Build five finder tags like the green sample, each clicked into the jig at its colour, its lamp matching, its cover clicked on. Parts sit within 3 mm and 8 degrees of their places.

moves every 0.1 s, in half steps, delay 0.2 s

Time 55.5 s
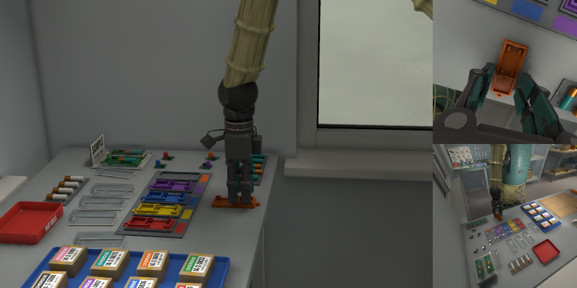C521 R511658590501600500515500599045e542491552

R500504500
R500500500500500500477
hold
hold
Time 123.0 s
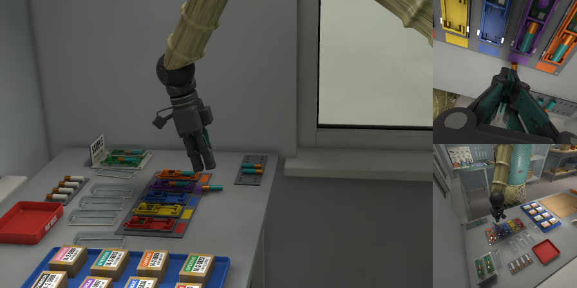C521 R490645605523597496518500598000e529501543

R514506506500490500523
R525512513500478500500
R536522519500470500500
R537530521500464503500
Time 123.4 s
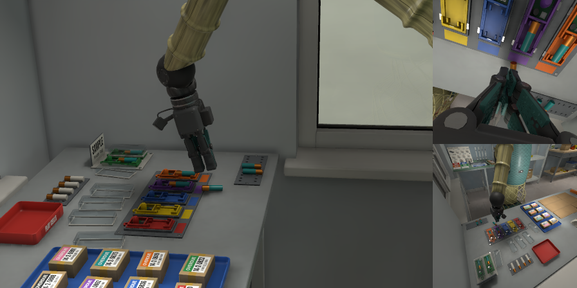C521 R493647606523597499507500600023e529501544

R525532513500474503500
R512524505500490500500
R503512500
R500502500
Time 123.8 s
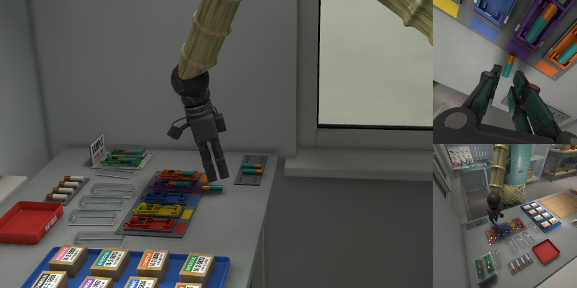C521 R498653609522597502492500600023e530502548

hold
hold
R500506500500498506500
R499512499499498511500
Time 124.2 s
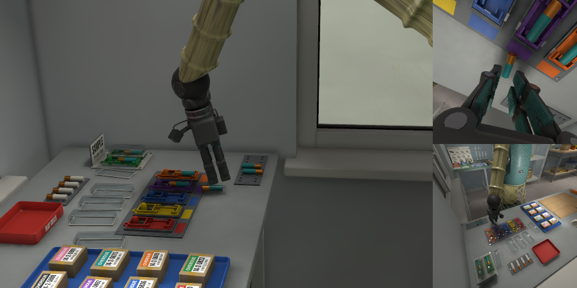C521 R498654609523597502492500600023e530503549

R500516500499498511500
R499518501501498510500
R499516499
R501512499500500503500
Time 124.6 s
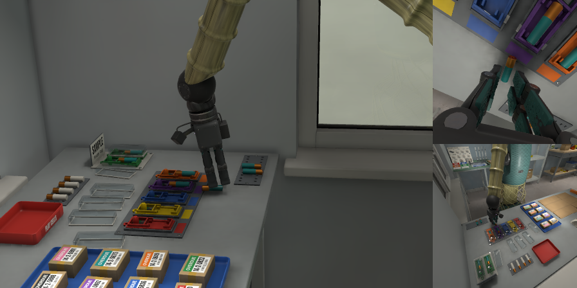C521 R498658609515599502490499599023e533502553

hold
hold
R499500499500500500477
hold
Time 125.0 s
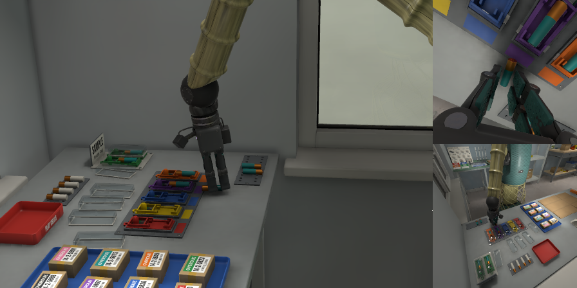C521 R498659609514599502490500599023e533503554

hold
R500498500
R500496500
R500484500
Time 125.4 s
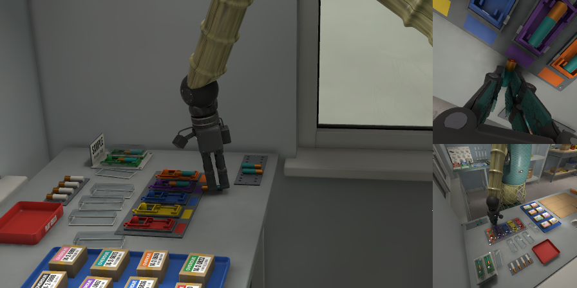C521 R498659609514599502490500599013e533503554

R500468500
R497448497e520468490
R491442492499504499500
R471458483499510496500
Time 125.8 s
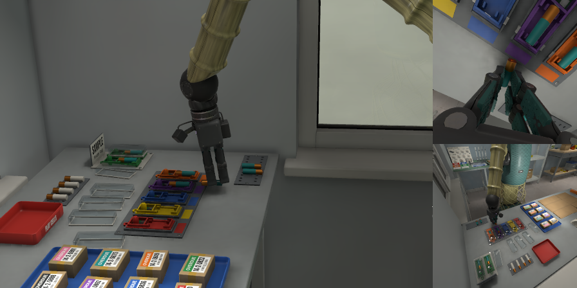C521 R497652609514599502490500599013e535498552

R446482470502518493500
R423498456500526492500
R415504450499530490500
R429514459499524493500
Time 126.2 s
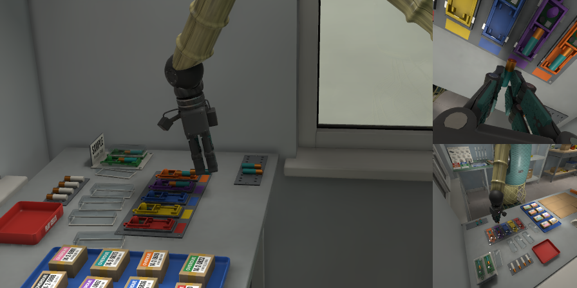C521 R484647601519598499506500600013e529500543

R448528469499518496500e464544484
R470530481500510497500e477532499
R489524494e488520505
R499512499e497508505
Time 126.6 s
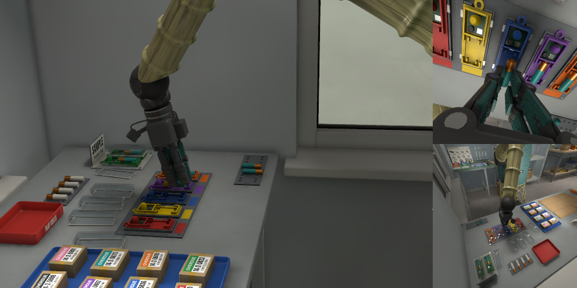C521 R475652596523597497517499598013e521510537

Re500502503
hold
hold
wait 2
R503500500
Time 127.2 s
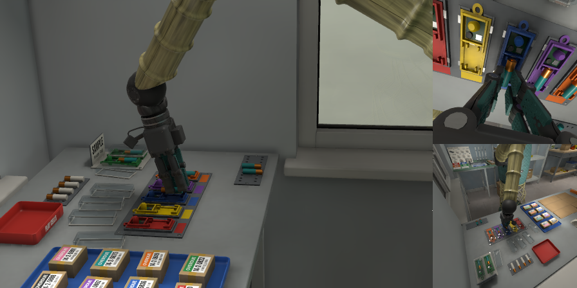C521 R474653596523597497517499599013e520510538

R504500502
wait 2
R499498499
hold
R499502499
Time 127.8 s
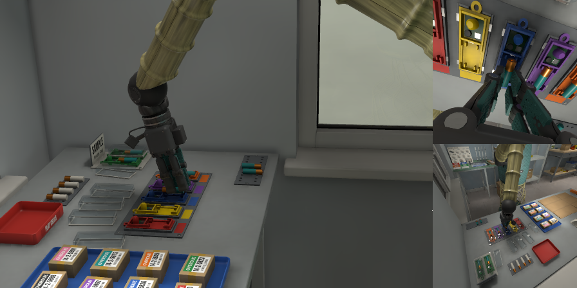C521 R475653596523597497517499599013e520510538

R499506499
R499508499499500499500
R500508497
R501508499
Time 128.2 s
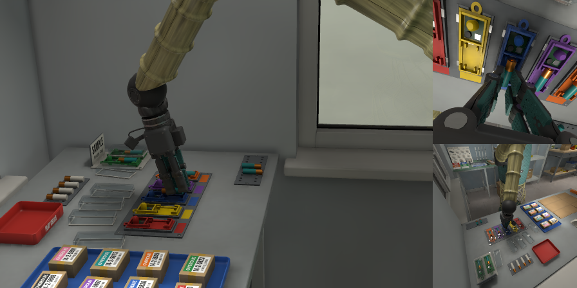C521 R474655596523597496517500599013e520511538

R500508500
R500508500
R500508500
R500508500
